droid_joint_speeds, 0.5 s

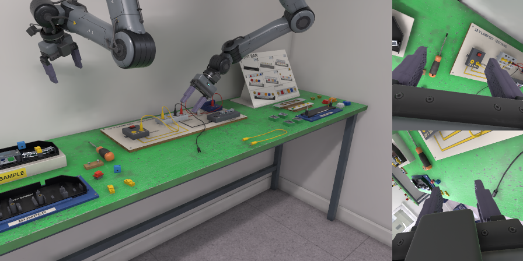R joints 6 50 -66 109 -36 -10 109, 167 -68 945, -13 69 -71, -8 -72 -69, 54. L joints -26 -9 27 139 74 -115 113, 216 366 1098, 36 -19 -91, 45 -82 35, 94. Torso joints 674. Base. Camera -950 412 1320, 84 -39 -37, -41 -91 2

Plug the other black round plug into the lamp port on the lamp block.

[0.34, -0.47, -0.22, -0.48, -0.94, 0.06, 0.85, 0.43, 0.00, 0.00, 0.00, 0.00, 0.00, 0.00, -0.01, 0.00, 0.001, 0.000, 0.000, 0.000]
